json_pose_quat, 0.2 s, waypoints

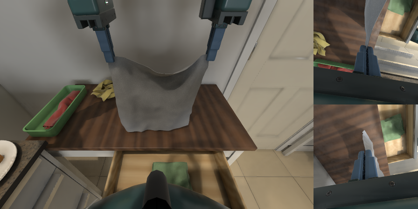R 433 -138 1163, -1 0 -100, -100 6 1, 2. L 432 120 1159, 1 -3 -100, -100 -1 -1, 2. Base. Head 0 42. Camera 113 0 1280, 74 0 -67, 0 -100 0
{"right": {"position": [0.433, -0.138, 1.163], "rotation": [0.005, 0.687, -0.727, -0.005], "gripper": 0.002}, "left": {"position": [0.432, 0.120, 1.159], "rotation": [0.008, 0.711, -0.703, 0.016], "gripper": 0.002}, "base": [0.000, 0.000, 0.000], "head": [0.000, 0.732]}

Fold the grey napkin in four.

{"right": {"position": [0.432, -0.140, 1.163], "rotation": [0.006, 0.707, -0.707, -0.004], "gripper": 0.003}, "left": {"position": [0.431, 0.120, 1.161], "rotation": [-0.001, 0.709, -0.705, 0.005], "gripper": 0.003}, "head": [0.000, 0.738]}
